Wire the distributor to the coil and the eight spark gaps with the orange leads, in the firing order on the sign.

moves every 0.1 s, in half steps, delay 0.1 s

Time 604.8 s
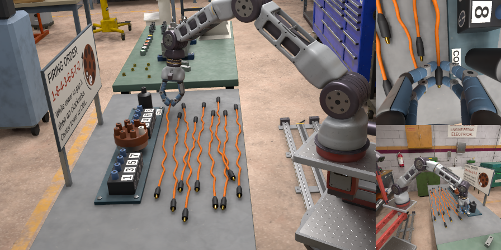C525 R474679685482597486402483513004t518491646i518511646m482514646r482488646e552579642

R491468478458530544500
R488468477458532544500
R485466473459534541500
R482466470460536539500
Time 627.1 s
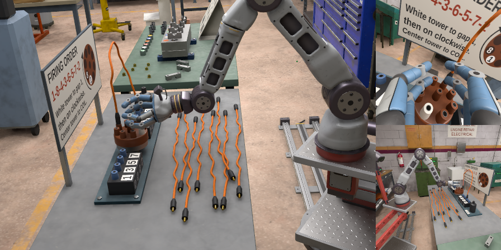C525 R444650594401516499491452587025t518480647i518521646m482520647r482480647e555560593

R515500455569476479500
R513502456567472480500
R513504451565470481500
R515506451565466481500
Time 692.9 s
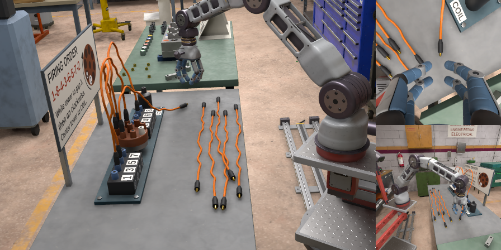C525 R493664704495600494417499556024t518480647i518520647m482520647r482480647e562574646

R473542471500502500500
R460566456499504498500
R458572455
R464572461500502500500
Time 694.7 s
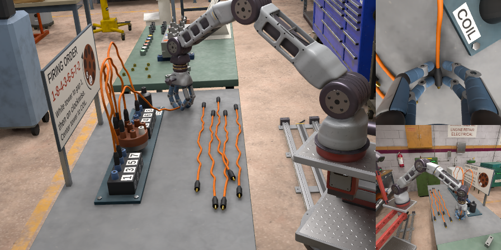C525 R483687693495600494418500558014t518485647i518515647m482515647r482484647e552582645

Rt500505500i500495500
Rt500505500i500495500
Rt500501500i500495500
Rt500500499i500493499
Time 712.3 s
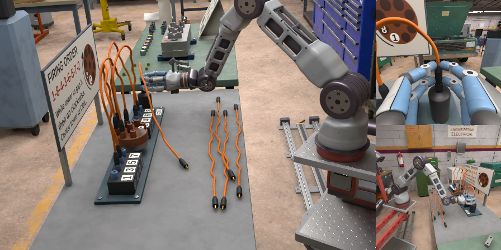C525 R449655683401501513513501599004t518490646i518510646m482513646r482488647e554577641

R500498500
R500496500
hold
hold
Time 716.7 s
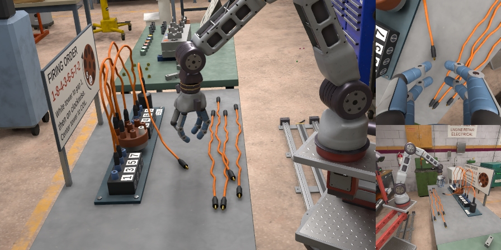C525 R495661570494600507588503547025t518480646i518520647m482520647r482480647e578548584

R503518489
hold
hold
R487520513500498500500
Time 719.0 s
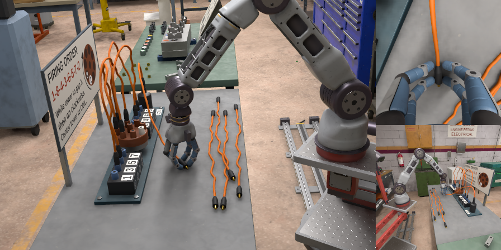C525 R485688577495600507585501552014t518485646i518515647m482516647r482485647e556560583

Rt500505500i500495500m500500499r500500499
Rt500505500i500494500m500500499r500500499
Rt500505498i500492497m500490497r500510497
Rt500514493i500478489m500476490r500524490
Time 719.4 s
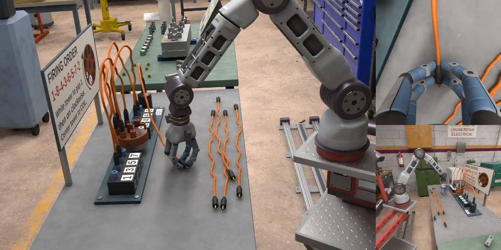C525 R485687577495600507585501552007t518489647i518512648m482516647r482485647e556560583

Rt500522487i500467480m500465482r500534482
Rm500466481r500534481
R500498500t500522488i500468480m500466481
R498486501501500502500i500467480m500466480r500534480
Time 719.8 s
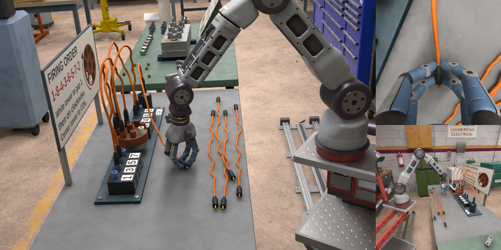C525 R485688577495600507585501552004t518490646i518511647m482513647r482487646e556560583

R497470503500500506500m500465480r500535480
R491454511497494516500t500523487i500466479m500464479r500535479
R485446520496486525500i500466478r500536479
R479442526499476534500i500465477m500463478r500536478
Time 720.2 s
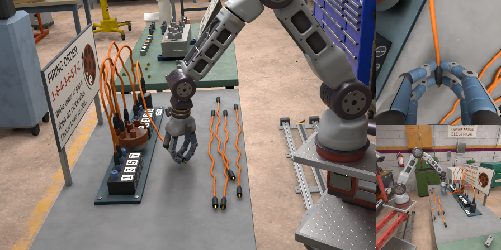C525 R484681579487599506583508555004t518491646i518511647m482513647r482487646e560557584

R473444532502468544500t500524486m500463477r500537477
R471448533506462549500
R470452535510460549500
R469454533514464548500
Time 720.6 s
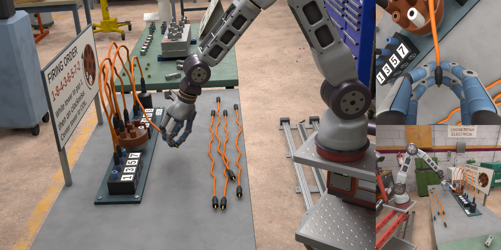C525 R477669585457590501562529573004t518491646i518511647m482513646r482488646e573550588

R466454537518468549500
R463454535523472551500
R459454537527474550500
R458454539532480551500
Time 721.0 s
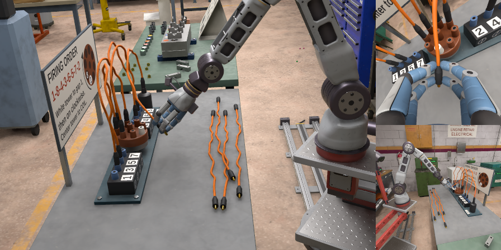C525 R469659592428570499532534588004t518491646i518511647m482513646r482488646e579547592

R459454537532484551500
R460458532532488551500
R461462528534490552500
R461468521534494552500
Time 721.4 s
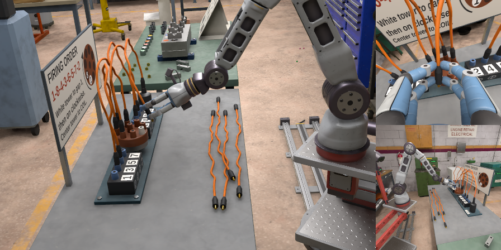C525 R460649599408540502512521597004t518491646i518511647m482513646r482488646e576548594

R463474516533498550500
R458488508527498544500
R455502498520498534500
R458510495511498520500
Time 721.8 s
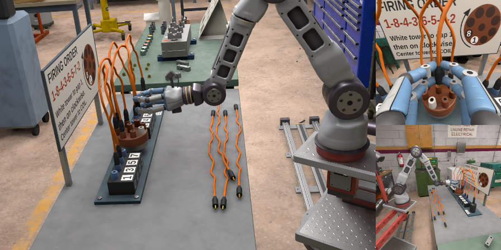C525 R452644602400508505505502600004t518491646i518511647m482513646r482488646e562555596

R466510494503500509500
R480506498
R491504499
hold
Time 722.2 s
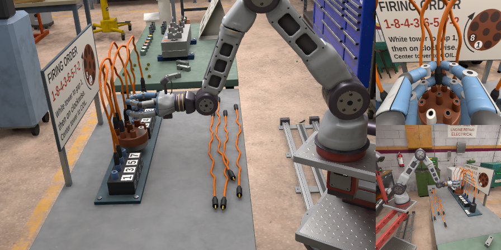C525 R446645601400501505505500600004t518491646i518511647m482513646r482488646e553562595

hold
R496512499501498497500
R491524499501498496500
R491530499500500494500
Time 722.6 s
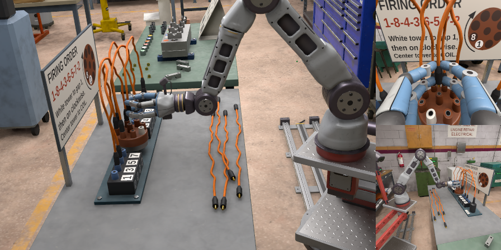C525 R445647601400502504504499600004t518491646i518511647m482513646r482488646e553562595

R496526499
R497522499
R498520501
R500522500
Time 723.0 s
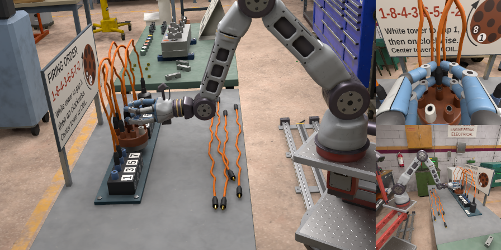C525 R444652601400504505505500600004t518491646i518511647m482513646r482488646e549565596

R500522500
R502528499
R502534499
R502532499
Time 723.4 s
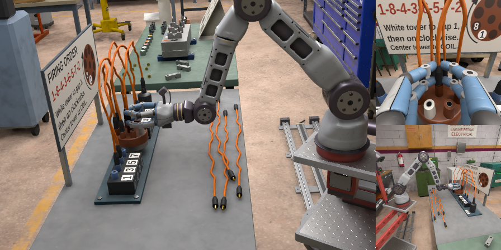C525 R444655601400503505505499600004t518491646i518511647m482513646r482488646e546567596

R502530499
R504526499
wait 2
R502524499
R502512499
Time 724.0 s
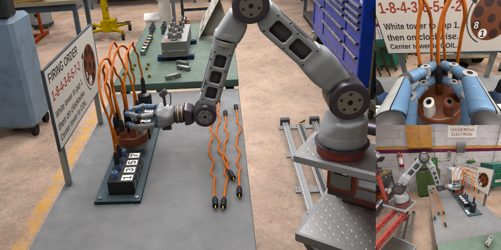C525 R444656601400502505505499600004t518491646i518511647m482513646r482488646e545569596

R499502498
R499498498
R499498498
hold
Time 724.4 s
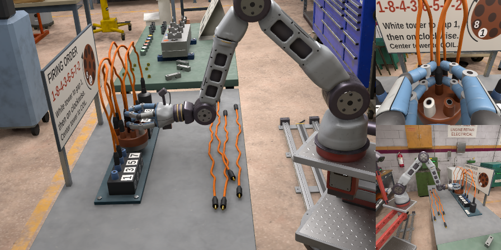C525 R444656601400504505505499600004t518491646i518511647m482513646r482488646e546568596

hold
R500496500
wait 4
R499498498t500521488i500468480m500466480r500533480
R499500498t500509495i500483491m500481491r500518491
R502500499t500495499i500502498m500499498r500499498
R504500499t500490501i500509500m500506500r500492500
R517496501499500498500t500489501i500510500m500507500r500492500
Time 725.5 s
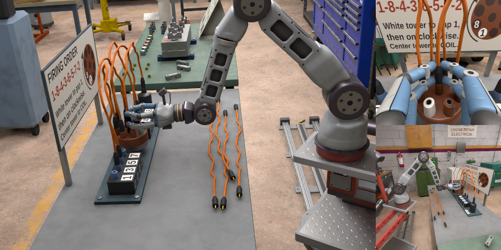C525 R444656601400504505505500600008t518488645i518512646m482515646r482486646e546568596

R532492506501500496500i500509501m500507500r500493501
R548486524504504492500t500498500i500504500m500503500r500497500
R558484542510508486500i500501500
R566484565522510476500i500499500m500499500r500501500
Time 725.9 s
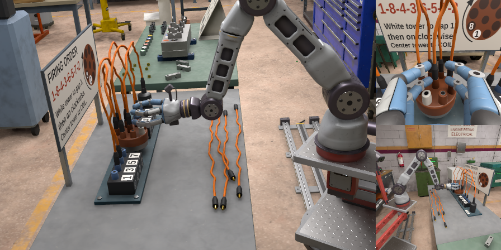C525 R452654604401508507506497600026t518479646i518521646m482521646r482479646e551564597

R565488582534508463500
R561492589542506455500
R554496587545502451500
R550500589542498450500
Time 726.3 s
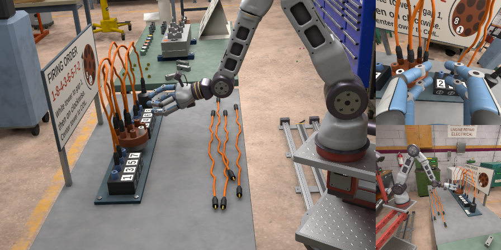C525 R465652621406530517507470595024t518480646i518520646m482520646r482480646e567553601

R549502591542496448500
R548504594539492447500
R548506594535490446500
R549508596530486446500
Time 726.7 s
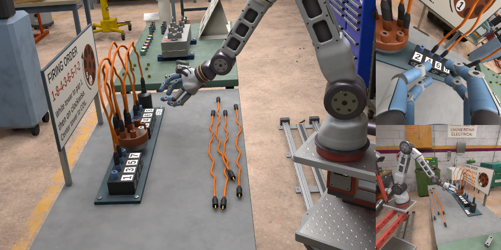C525 R475654641421556526487444582024t518480646i518520646m482520646r482480646e581547604

R548510594527482447500
R547510592523482450500
R545510586518480454500
R548510587514474453500
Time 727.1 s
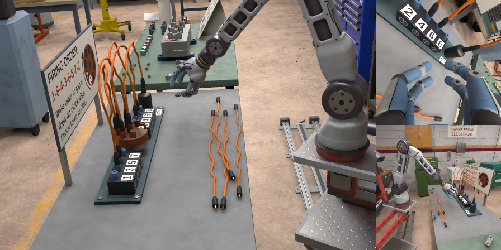C525 R485656660441575530457440567024t518480646i518520646m482520646r482480646e585546608

R552512592511468450500
R555512596509462451500
R556514593505460450500
R557514589499456452500
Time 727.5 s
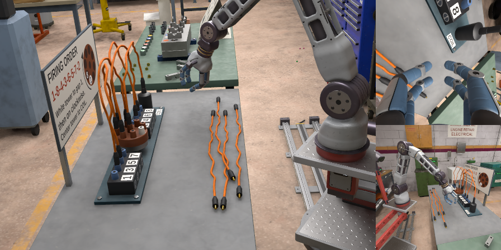C525 R496659678463590524425456549024t518480646i518520646m482520646r482480646e583548616

R556516585495452453500
R559516584491450459500
R564516584486450463500
R564518580484460472500
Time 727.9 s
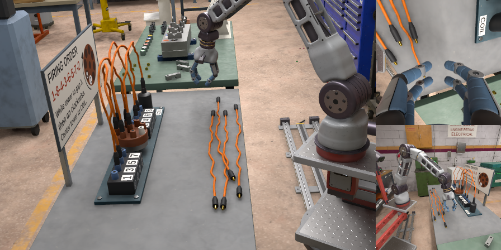C525 R509662696487598512403484519024t518480646i518520646m482520646r482480646e578555629

R560520567485474480500
R547522548489488487500
R532524532
R516518516499502496500
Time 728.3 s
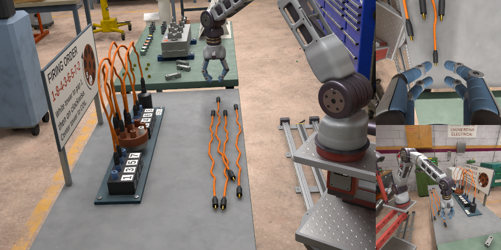C525 R521666708499600501400499504024t518480646i518520646m482520646r482480646e576562642

R508508506499502498500
R500502500
hold
hold
hold
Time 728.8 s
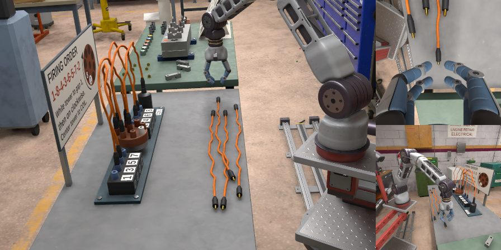C525 R522668710500600500400500505024t518480646i518520646m482520646r482480646e576564644

R499516492
R499536484
R499554477
R498562475
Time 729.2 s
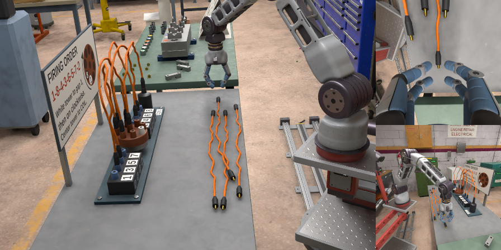C525 R522673708500600500400500505024t518480646i518520646m482520646r482480646e575564644

R499562479
R500554487
R500538494
R499526498
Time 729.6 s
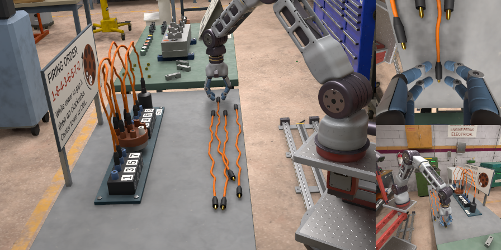C525 R522685704500600500400500505024t518480646i518520646m482520646r482480646e572567646

R500518500
R500512500
hold
hold
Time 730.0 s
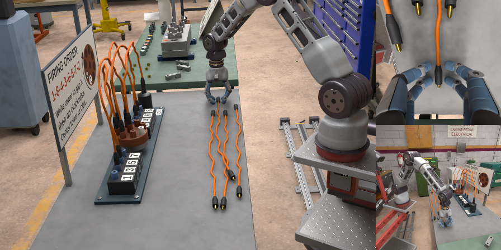C525 R522688704500600500400500505024t518480646i518520646m482520646r482480646e571568647

hold
Rt500503500i500497500m500497500r500503500
Rt500504500i500496500m500496500r500504500
Rt500504500i500496500m500496500r500504500
Rt500504500i500496500m500496500r500505500
Rt500504500i500496500m500496500r500504500
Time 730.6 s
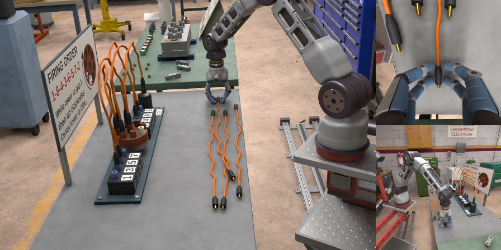C525 R522688704500600500400500505016t518484646i518516646m482517646r482484646e571568647

Rt500504500i500496500m500496500r500505500
Rt500504500i500496500m500501500r500499500
Rt500504500i500496500m500501500r500499500
Rt500504500i500495500
